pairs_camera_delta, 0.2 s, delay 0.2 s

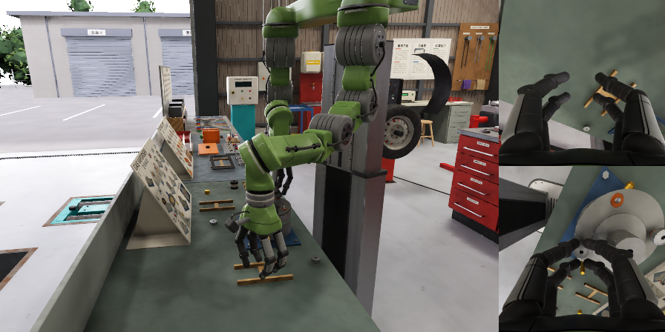R 94 83 1123, 1 96 28, -72 20 -67, 4, tips 19 -10 146, 18 10 146, -18 9 146, -18 -10 146. L 25 221 752, 2 96 28, -65 -21 74, 37, tips 19 27 146, 18 -26 147, -18 -26 147, -18 27 146. Base. Camera 519, -1 -96 -28

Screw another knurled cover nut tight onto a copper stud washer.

R: position x=+0 y=-4 z=-1 rotation rx=-0.5 ry=-53.8 rz=-15.5 grip=+3 thumb thumb_x=+0 thumb_y=-1 thumb_z=+0 index index_x=+0 index_y=+2 index_z=+0 middle middle_x=+0 middle_y=+2 middle_z=+0 ring ring_x=+0 ring_y=-2 ring_z=+0 | L: position x=+0 y=+0 z=+0 rotation rx=-0.1 ry=+0.0 rz=+0.1 grip=+1 thumb thumb_x=+0 thumb_y=+0 thumb_z=+0 index index_x=+0 index_y=-1 index_z=+0 middle middle_x=+0 middle_y=+0 middle_z=+0 ring ring_x=+0 ring_y=+0 ring_z=+0
